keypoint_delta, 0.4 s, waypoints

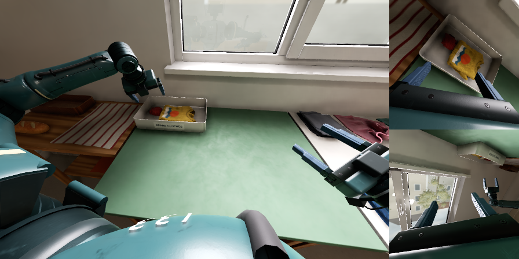R 300 238 228, -42 0 91, -82 42 -38, 81. L -194 266 514, 1 83 56, 95 -18 25, 105. Base. Head 22 42. Camera 475, 0 67 74, 100 0 0

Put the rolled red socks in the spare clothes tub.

R501499501497500499498501498 L511485483513520467493492513 B500500500 E499500
